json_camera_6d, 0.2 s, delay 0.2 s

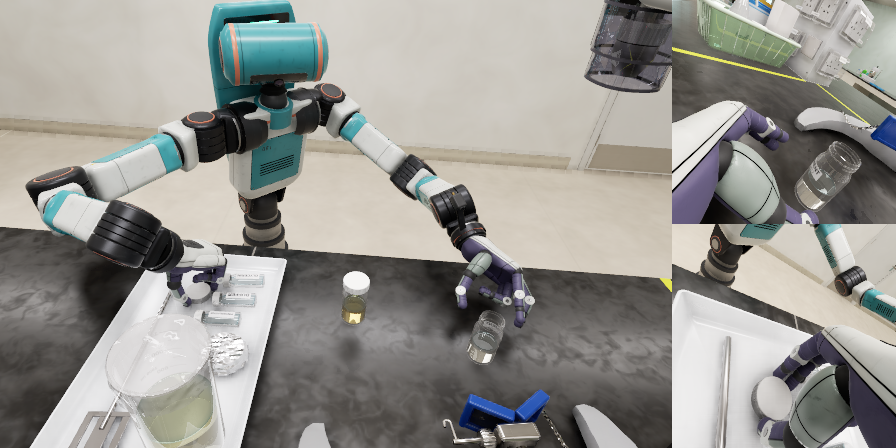R -240 115 743, -4 81 58, 56 -46 69, 39, tips 15 16 122, 24 71 123, 6 69 123, -8 29 65, -17 31 56. L 258 142 696, -35 82 -45, -93 -24 27, 77, tips 15 -2 122, 24 -93 122, 7 -94 123, -9 -32 79, -18 -32 70. Camera 557, 4 -81 -58
{"right": {"position": [-0.240, 0.115, 0.743], "rotation": [-0.830, -0.352, 0.433, 0.557, -0.464, 0.689], "gripper": 0.039, "thumb": [0.015, 0.016, 0.122], "index": [0.024, 0.071, 0.123], "middle": [0.006, 0.069, 0.123], "ring": [-0.008, 0.029, 0.065], "little": [-0.017, 0.031, 0.056]}, "left": {"position": [0.258, 0.142, 0.696], "rotation": [-0.113, -0.512, -0.851, -0.932, -0.243, 0.270], "gripper": 0.077, "thumb": [0.015, -0.002, 0.122], "index": [0.024, -0.093, 0.122], "middle": [0.007, -0.094, 0.123], "ring": [-0.009, -0.032, 0.079], "little": [-0.018, -0.032, 0.070]}}

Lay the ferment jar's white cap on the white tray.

{"right": {"position": [-0.238, 0.097, 0.730], "rotation": [-0.830, -0.351, 0.433, 0.556, -0.464, 0.689], "gripper": 0.052, "thumb": [0.015, 0.009, 0.122], "index": [0.024, 0.081, 0.123], "middle": [0.006, 0.080, 0.123], "ring": [-0.008, 0.029, 0.068], "little": [-0.017, 0.032, 0.060]}, "left": {"position": [0.189, 0.109, 0.728], "rotation": [-0.168, -0.530, -0.831, -0.871, -0.314, 0.377], "gripper": 0.078, "thumb": [0.015, -0.001, 0.122], "index": [0.024, -0.093, 0.122], "middle": [0.007, -0.095, 0.123], "ring": [-0.009, -0.031, 0.077], "little": [-0.018, -0.032, 0.071]}}
